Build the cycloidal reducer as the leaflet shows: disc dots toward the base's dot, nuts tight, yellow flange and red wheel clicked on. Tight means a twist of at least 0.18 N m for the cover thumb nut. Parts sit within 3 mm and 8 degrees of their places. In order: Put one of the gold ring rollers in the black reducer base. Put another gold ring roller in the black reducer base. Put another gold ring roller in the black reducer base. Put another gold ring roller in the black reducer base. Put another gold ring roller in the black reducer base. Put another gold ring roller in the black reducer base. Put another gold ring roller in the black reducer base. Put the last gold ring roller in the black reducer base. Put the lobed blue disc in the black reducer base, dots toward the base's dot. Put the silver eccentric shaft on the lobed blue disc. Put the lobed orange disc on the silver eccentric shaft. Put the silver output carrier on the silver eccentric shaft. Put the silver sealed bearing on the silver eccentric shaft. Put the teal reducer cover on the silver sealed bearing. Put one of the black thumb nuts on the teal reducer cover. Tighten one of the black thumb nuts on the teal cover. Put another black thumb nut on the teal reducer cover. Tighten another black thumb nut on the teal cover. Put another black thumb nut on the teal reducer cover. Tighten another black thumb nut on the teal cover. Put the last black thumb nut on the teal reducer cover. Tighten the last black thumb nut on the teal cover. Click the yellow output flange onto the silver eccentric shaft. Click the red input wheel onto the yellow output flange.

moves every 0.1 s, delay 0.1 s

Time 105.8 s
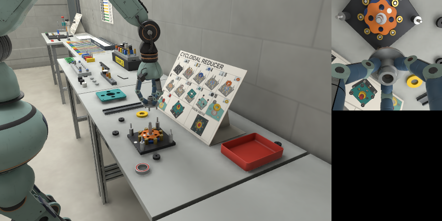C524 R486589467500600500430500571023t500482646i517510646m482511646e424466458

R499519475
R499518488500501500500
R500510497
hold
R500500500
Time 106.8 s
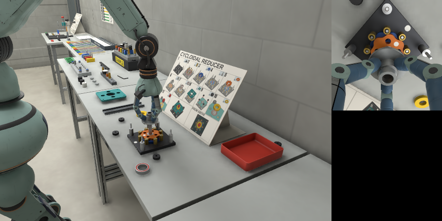C524 R485599454500600500433500574023t500482646i517511646m482511646e429470453

R500510500
R500511500
R500513500
R500513500
R500512500t499514494
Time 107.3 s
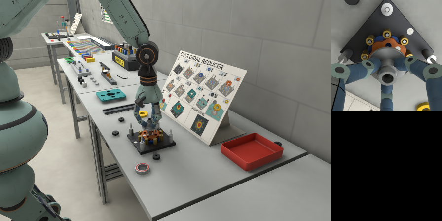C524 R485604454500600500433500574023t500482646i517511646m482511646e432474453

R500509500501499500500
R500506500501497500500
R500505500500493500500
R500505500500491500500
R500505500
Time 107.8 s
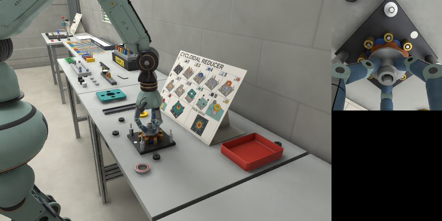C524 R486610454500600501427499569023t500482646i516510646m482510646e435477453

R500505499500501500500
R499504499500506500500
R499504500500508500500
hold
R500501500500502500500
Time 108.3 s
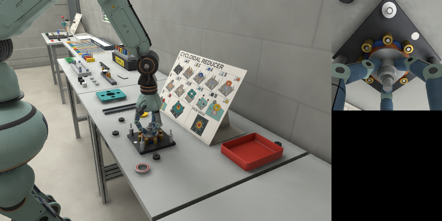C524 R486612454500600501431499573023t500482646i517510646m482510646e436478453

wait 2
Rt500507497i490495495m511494495
R500500500t500499500i499500500m501500500
R500491500t500498500i502501500m498501500
R500478499t500496500i503502500m497502500
R499463494t500489500i509505500m491505500
